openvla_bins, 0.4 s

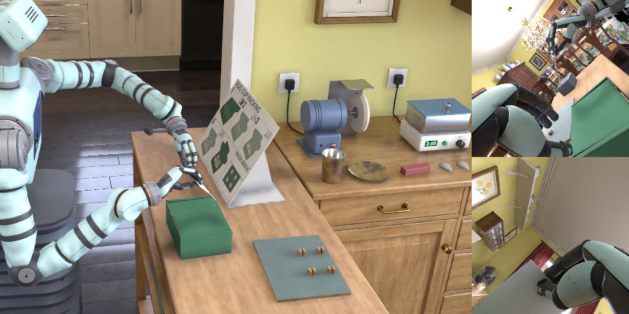R -103 68 1767, 79 23 57, 42 -88 -23, 0, tips 13 38 102, 18 44 105, 4 45 105. L -143 22 1998, 21 98 2, -46 8 88, 30, tips 12 -18 105, 18 -61 105, 3 -60 106. Base. Camera 1106, 5 -89 -46

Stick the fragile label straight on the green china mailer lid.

128 127 129 128 128 128 0 128 128 128 128 128 128 128 128 128 128 128 129 128 128 128 92 128 128 128 128 128 128 128 128 128 120 216 106
